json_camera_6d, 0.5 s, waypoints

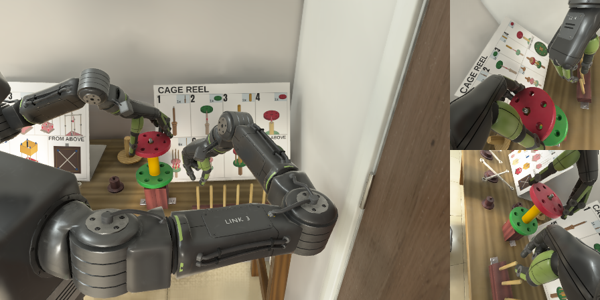R -72 73 1034, -1 80 60, -80 -37 47, 6, tips 15 32 124, 16 61 125, 6 44 74, -10 40 67, -21 39 60. L -195 -22 1053, 6 82 57, -75 42 -51, 96, tips 15 12 123, 21 -103 125, 4 -101 126, -13 -95 122, -28 -96 107. Base. Camera 836, 1 -80 -60
{"right": {"position": [-0.072, 0.073, 1.034], "rotation": [-0.599, 0.471, -0.647, -0.800, -0.366, 0.475], "gripper": 0.006, "thumb": [0.015, 0.032, 0.124], "index": [0.016, 0.061, 0.125], "middle": [0.006, 0.044, 0.074], "ring": [-0.010, 0.040, 0.067], "little": [-0.021, 0.039, 0.060]}, "left": {"position": [-0.195, -0.022, 1.053], "rotation": [0.659, 0.397, -0.639, -0.749, 0.419, -0.513], "gripper": 0.096, "thumb": [0.015, 0.012, 0.123], "index": [0.021, -0.103, 0.125], "middle": [0.004, -0.101, 0.126], "ring": [-0.013, -0.095, 0.122], "little": [-0.028, -0.096, 0.107]}, "base": [0.000, 0.000, 0.000]}

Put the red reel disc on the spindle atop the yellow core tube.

{"right": {"position": [-0.072, 0.085, 1.043], "rotation": [-0.599, 0.471, -0.648, -0.801, -0.366, 0.474], "gripper": 0.007, "thumb": [0.015, 0.032, 0.124], "index": [0.015, 0.060, 0.125], "middle": [0.006, 0.044, 0.074], "ring": [-0.010, 0.040, 0.066], "little": [-0.021, 0.039, 0.060]}, "left": {"position": [-0.195, -0.020, 1.054], "rotation": [0.659, 0.397, -0.639, -0.750, 0.417, -0.514], "gripper": 0.086, "thumb": [0.015, 0.008, 0.124], "index": [0.021, -0.102, 0.125], "middle": [0.004, -0.100, 0.126], "ring": [-0.013, -0.095, 0.122], "little": [-0.028, -0.096, 0.107]}, "base": [0.000, 0.000, 0.000]}
